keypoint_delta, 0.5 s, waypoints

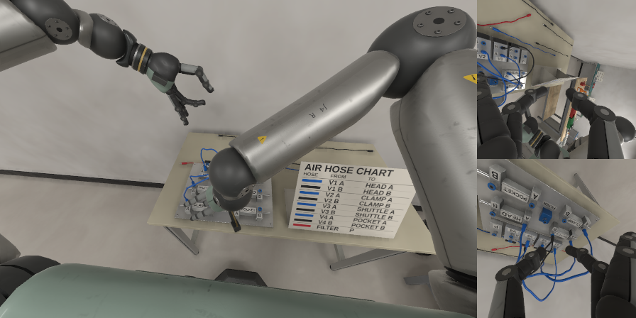R -62 480 247, -22 89 40, -87 1 -49, 30, tips 0 -26 145, 23 99 132, 0 22 146, -23 102 130. L -101 232 445, 78 61 13, 61 -79 8, 29, tips 0 24 145, 23 -103 129, 0 -22 147, -23 -101 130. Base. Head 6 49. Camera 1554, 0 76 65, 100 0 0

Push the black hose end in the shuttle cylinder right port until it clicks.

R497596510495500499503500503t500501500i500504496m500501500r500502499 L500500500497504499502497500t500500500i500501500m500500500r500499499 B500500500 E500499
